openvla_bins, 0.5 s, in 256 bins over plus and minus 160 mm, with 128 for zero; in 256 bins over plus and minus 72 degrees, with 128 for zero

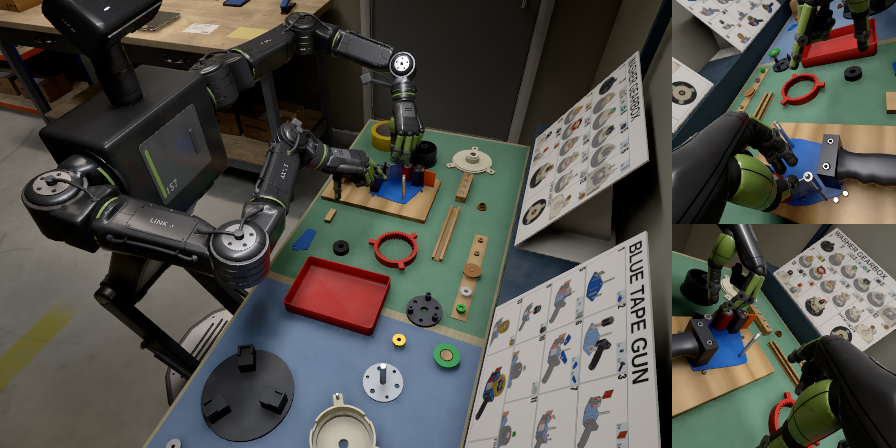R 58 -89 1039, 32 64 70, 93 -37 -9, 72, tips 15 -12 123, 15 105 124, 6 43 77, -10 40 69, -21 38 62. L 157 -184 1167, -13 79 60, -22 -61 76, 7, tips 14 -36 124, 24 -58 125, 6 -57 125, -10 -40 66, -21 -39 59. Base. Camera 799, -7 -71 -70

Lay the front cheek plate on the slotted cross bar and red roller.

133 168 90 129 135 140 100 128 145 122 128 105 115 128 128 128 128 128 125 128 129 126 126 110 111 128 128 128 18 128 128 128 128 128 128 128 128 128 128 128 128 128 128 128 128 128 128
